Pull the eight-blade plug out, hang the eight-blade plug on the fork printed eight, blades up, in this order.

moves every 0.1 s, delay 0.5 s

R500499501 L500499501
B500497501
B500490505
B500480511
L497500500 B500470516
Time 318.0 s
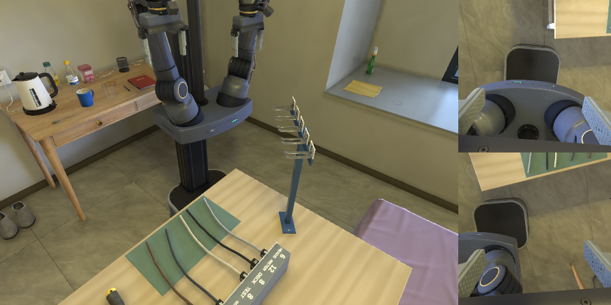C538 R450574470500600500424500435110e422547535 L515587522500600500424500435110e530548596

B501460520
B501452524
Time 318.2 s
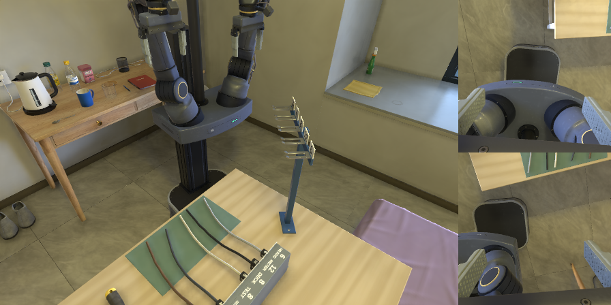C538 R450574470500600500424500435110e422547535 L515587522500600500424500435110e530548596

B502445529
B502439532
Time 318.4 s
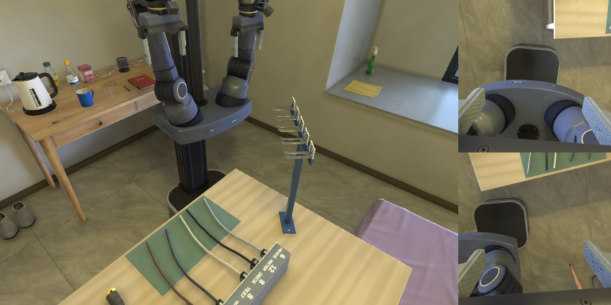C538 R450574468500600500424500435110e421547534 L515587521500600500424500434110e528548595

B502435534
R499500501 B502431535
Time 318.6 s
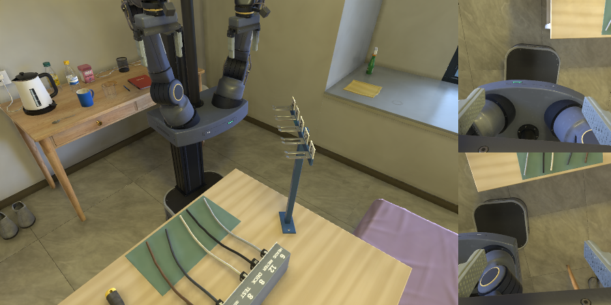C538 R447574463500600500426500433110e417547529 L510587518500600500426500433110e524548593

B502430536
B502431535
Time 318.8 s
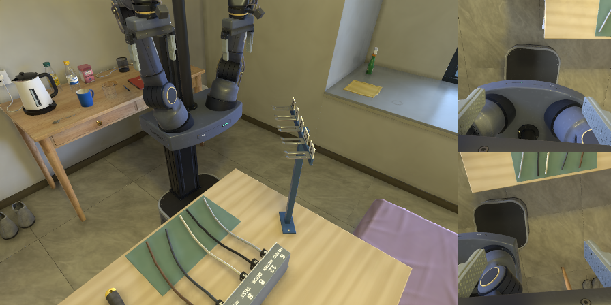C538 R443574455500600500429500430110e412547521 L505587512500600500429500430110e516548588

B502432535
B502435533
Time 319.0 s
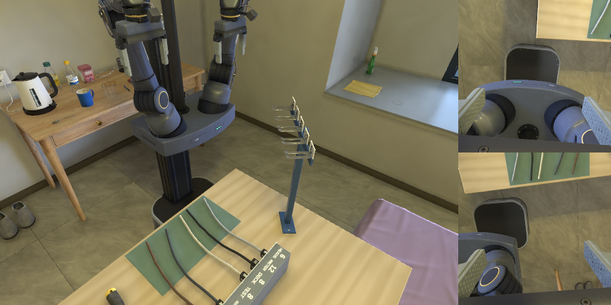C538 R440574446500600500432500427110e405547510 L498587505500600500432500426110e506548582

B502441530
B501448527
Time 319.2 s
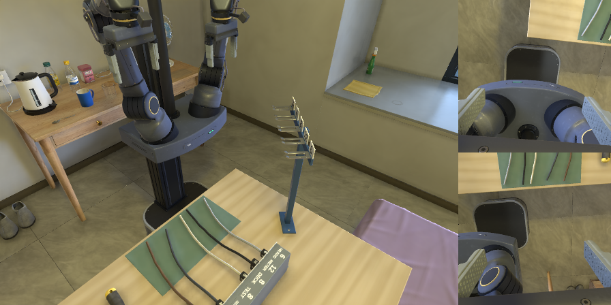C538 R435574434500600500436500423110e398547497 L491587497500600500436500423110e495548575

B501456523
B501464519
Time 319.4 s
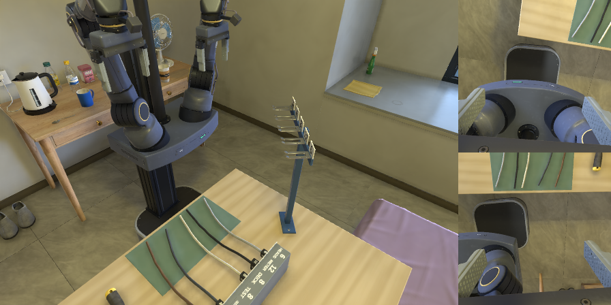C538 R432574423500600500440500420110e392547484 L484587489500600500440500420110e484548567

B501474514
B500483509
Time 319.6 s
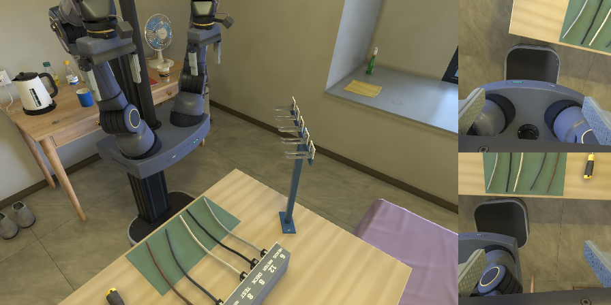C538 R429574412500600500444500417110e386547471 L478587480500600500444500417110e474548558

hold
hold
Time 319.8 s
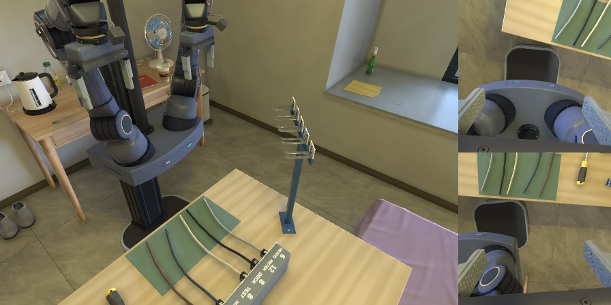C538 R428574404500600500447500415110e382547460 L474587474500600500448500415110e466548551

hold
hold
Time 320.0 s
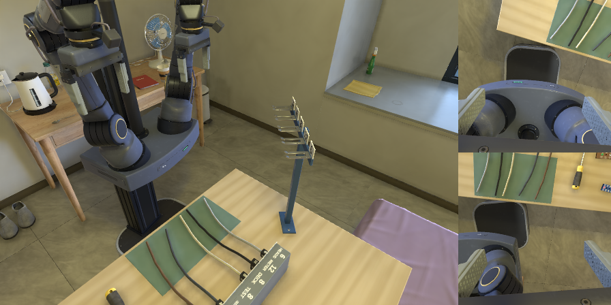C538 R427574398500600500450500414110e379547452 L471587469500600500450500413110e461548546

hold
hold
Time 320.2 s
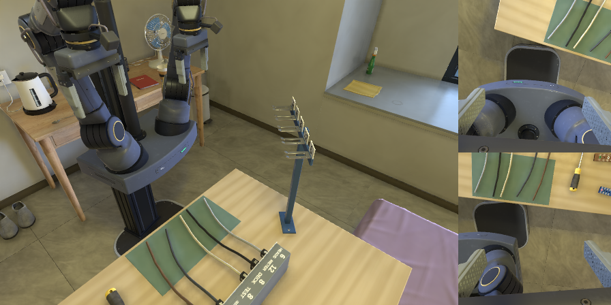C538 R427574396500600500451500413110e378547449 L470587467500600500451500413110e459548543

hold
hold
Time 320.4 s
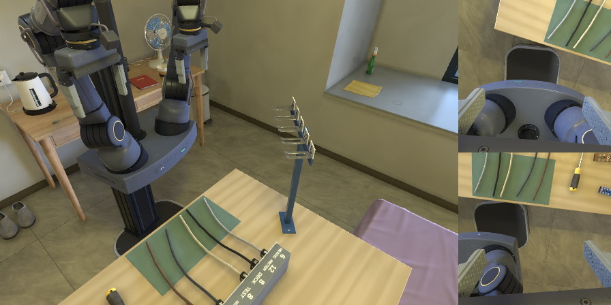C538 R427574397500600500451500413110e378547448 L471587468500600500451500413110e458548543

R504505499500500500460
R510512497500500500460
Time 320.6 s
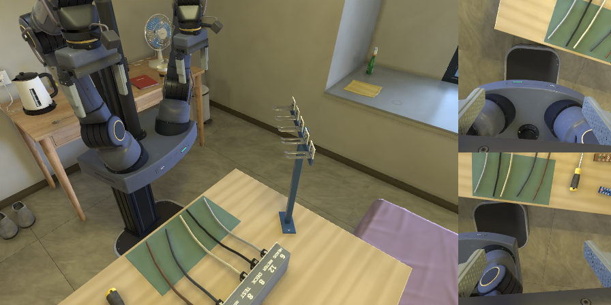C538 R427574396500600500451500413110e378547448 L471587468500600500451500413110e459548543

R519521493500501500460
R526528491500501500460
R531535488500502500460
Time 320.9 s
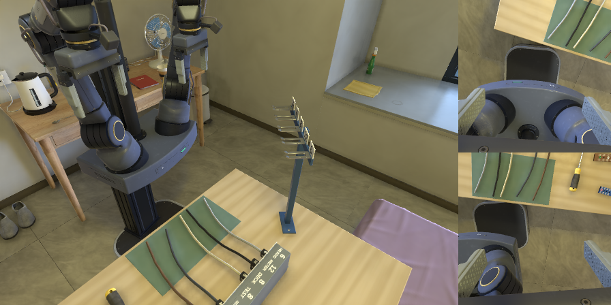C538 R427574396500600500451500413110e378547448 L471587468500600500451500413110e458548543

R533538487500502499460
R535540486500503499473
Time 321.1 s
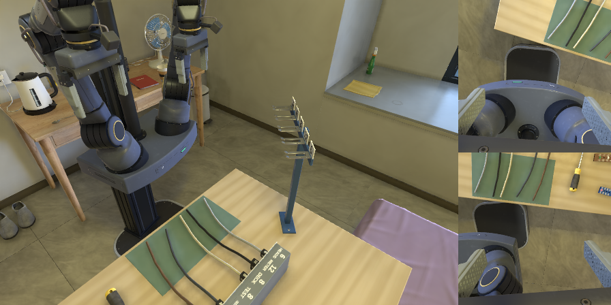C538 R428575396500600500451500413110e378547448 L471587468500600500451500413110e459548543

R535539487499503499500
R535539487499502499500
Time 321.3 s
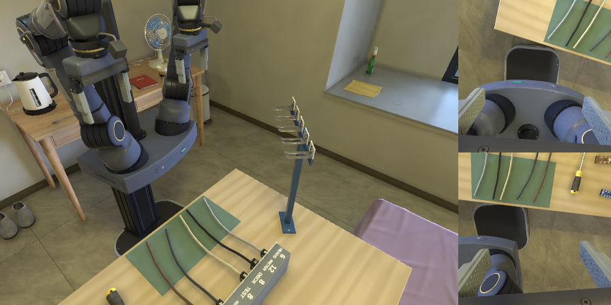C538 R432579395500600500450500413093e378548444 L471587468500600500451500413110e459548543

R535540488500502500500
R535540488500503500500
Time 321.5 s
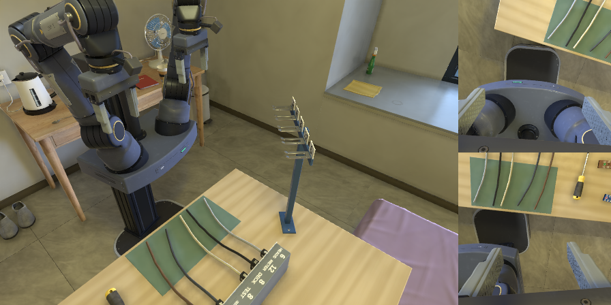C538 R438586392499600500449500414065e377549436 L471587468500600500451500413110e459548543

R534539487499503499500e526525467
R533539487499503499500
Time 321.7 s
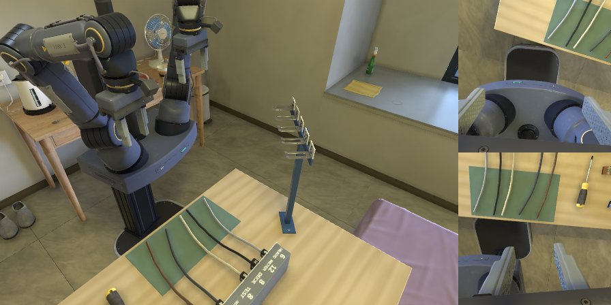C538 R445595389499600501447500415037e377554422 L471587468500600500451500413110e459548543

R534541487500503499500
R534541487500502499500
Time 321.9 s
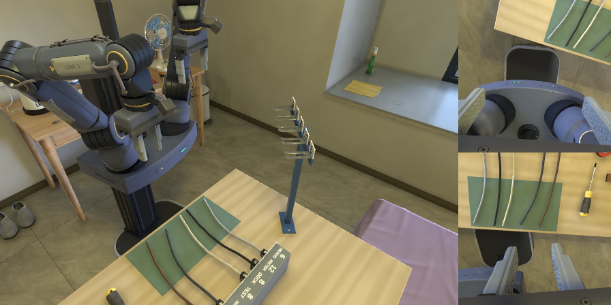C538 R453604385500600500446500416038e380559410 L471587467500600500451500413110e459548543

R533540487499502500500
R532540487499503500500e532528483
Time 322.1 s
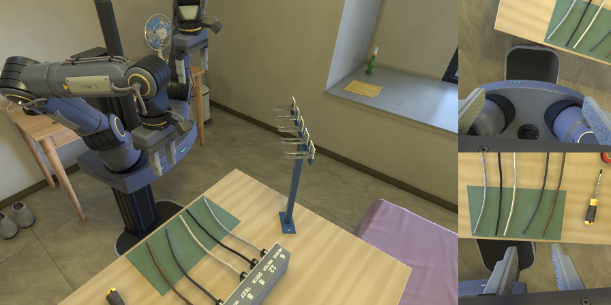C538 R461613382499600501444500417038e386564402 L471587468500600500451500413110e459548543

R533541487499503499500e532530485
R532542487500503499500e532530489
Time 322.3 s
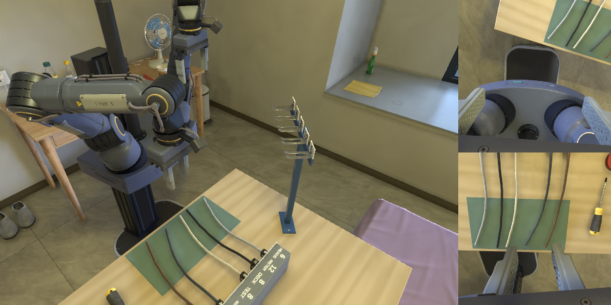C538 R468622379499600500442500418038e392570395 L471587468500600500451500413110e458548543

R531542487500503500500e533531493
R531542487499503500500e533532495
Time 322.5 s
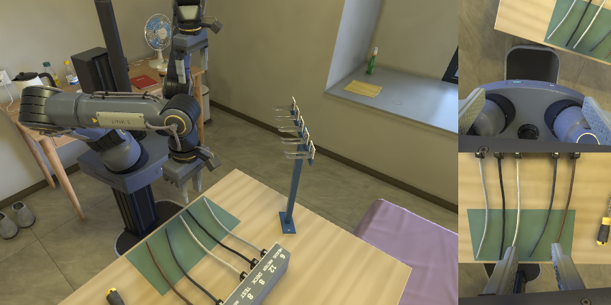C538 R476631376500600501441500419038e399575391 L471587468500600500451500413110e458548543

R530543487499502499500
R527541488499502499500
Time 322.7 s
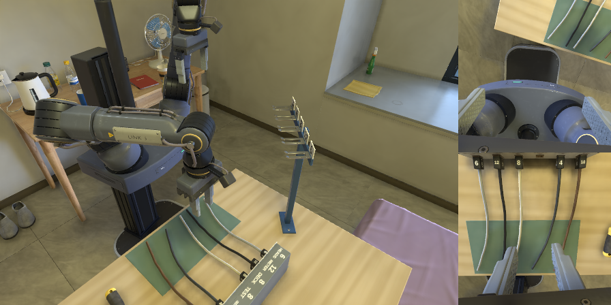C538 R483639374499600500439500421038e406581387 L471587468500600500451500413110e458548543

R524539489
R519533491499501500500
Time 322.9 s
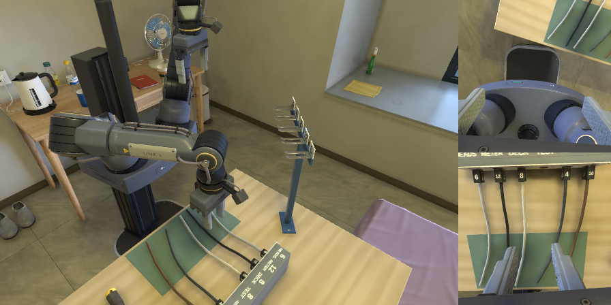C538 R490649371500600501437500422038e413588384 L471587468500600500451500413110e458548543

R512526493
R507518496
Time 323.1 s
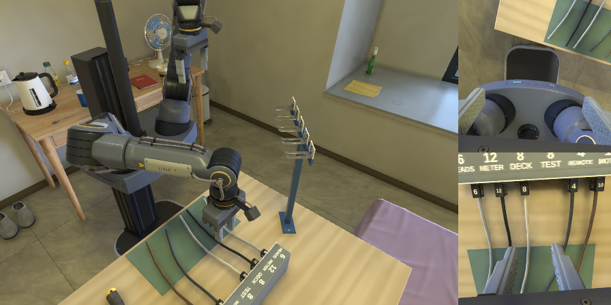C538 R497658368499600501436500423038e421595383 L471587468500600500451500413110e458548543

R503513497
R501505499
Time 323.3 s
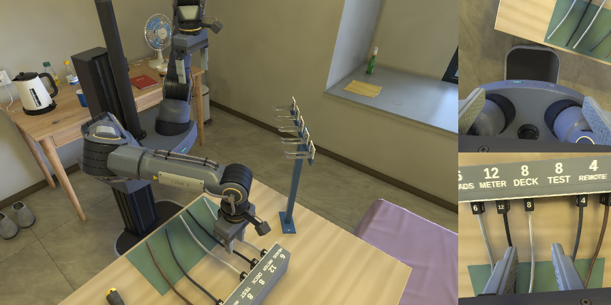C538 R503667365500600501435500424038e427601383 L471587468500600500451500413110e458548543

hold
hold
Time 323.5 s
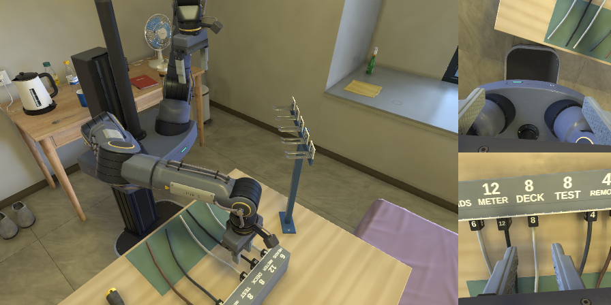C538 R507675363499600500434500425038e433607384 L471587468500600500451500413110e458548543

hold
hold
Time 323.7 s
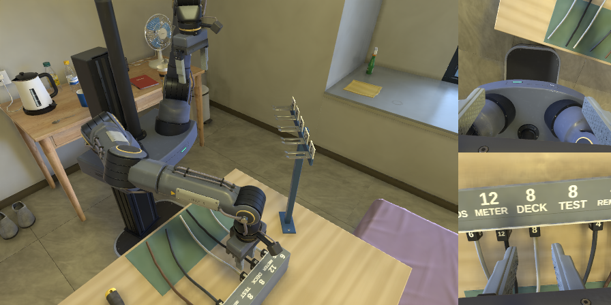C538 R509680362499600500434500425038e435610385 L471587468500600500451500413110e458548543

R499498502
hold
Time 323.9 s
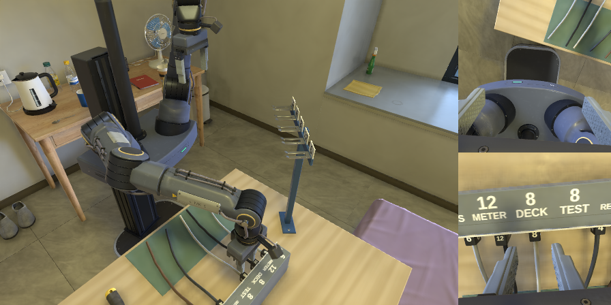C538 R509681362499600500434500425038e436611385 L471587468500600500451500413110e458548543

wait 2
R500506500
R500515500
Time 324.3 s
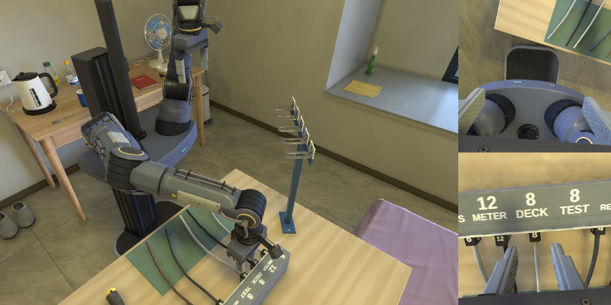C538 R509681362500600500434499425038e436611385 L471587468500600500451500413110e458548543

R500526500500501499500e502518496
R500531500
R500533500
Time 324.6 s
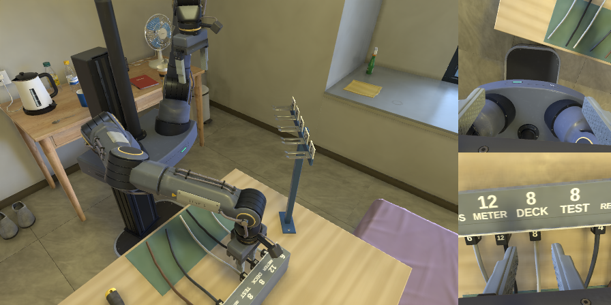C538 R509681362500600500434500425038e435611385 L471587468500600500451500413110e458548543

R500529500
R500526501
